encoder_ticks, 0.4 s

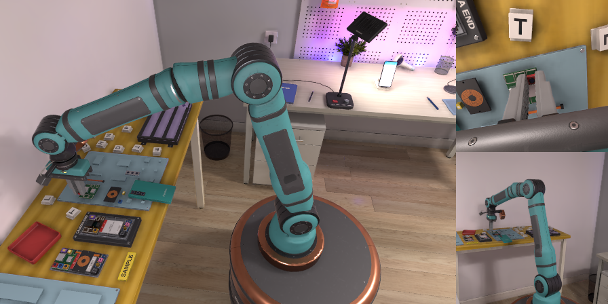R joints -24 13 98 0 69 102, 715 286 37, 0 0 -100, 98 19 0, 10. Camera 63 769 809, 24 -70 -67, -95 -32 0
1779,2200,3158,2047,2828,3213,10

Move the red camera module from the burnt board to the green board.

1779,2203,3164,2047,2821,3220,8
